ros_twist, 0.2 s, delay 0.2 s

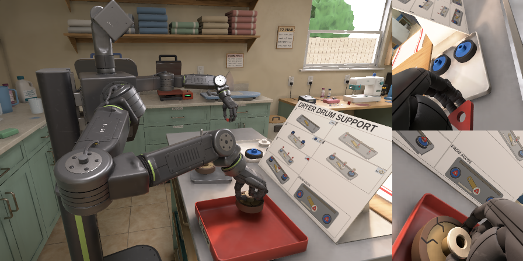R 334 -485 51, 0 0 -100, 91 -42 0, 10, tips 15 24 91, 15 55 91, 5 38 53, -9 35 47, -18 35 43. L 632 65 111, 0 0 -100, -10 99 0, 29, tips 13 -19 104, 20 -60 106, 5 -60 105, -9 -36 47, -18 -35 43. Base. Camera -36 -900 434, 42 85 -31, 90 -45 -1

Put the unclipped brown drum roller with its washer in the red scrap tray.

right_twist: {linear: {x: 0.003, y: 0.004, z: -0.009}, angular: {x: 0.00, y: 0.00, z: 0.00}}
right_gripper: {position: 0.000}
right_thumb: {thumb_x: 0.001, thumb_y: -0.010, thumb_z: 0.002}
right_index: {index_x: -0.005, index_y: 0.009, index_z: 0.005}
right_middle: {middle_x: 0.000, middle_y: 0.000, middle_z: 0.000}
right_ring: {ring_x: 0.000, ring_y: 0.000, ring_z: 0.000}
right_little: {little_x: 0.000, little_y: 0.000, little_z: 0.000}
left_twist: {linear: {x: 0.000, y: 0.000, z: 0.000}, angular: {x: 0.00, y: 0.00, z: 0.00}}
left_gripper: {position: 0.014}
left_thumb: {thumb_x: -0.005, thumb_y: 0.000, thumb_z: 0.000}
left_index: {index_x: 0.000, index_y: 0.000, index_z: 0.000}
left_middle: {middle_x: 0.000, middle_y: 0.000, middle_z: 0.000}
left_ring: {ring_x: 0.000, ring_y: 0.000, ring_z: 0.000}
left_little: {little_x: 0.000, little_y: 0.000, little_z: 0.000}
cmd_vel: {linear: {x: 0.000, y: 0.000}, angular: {z: 0.00}}
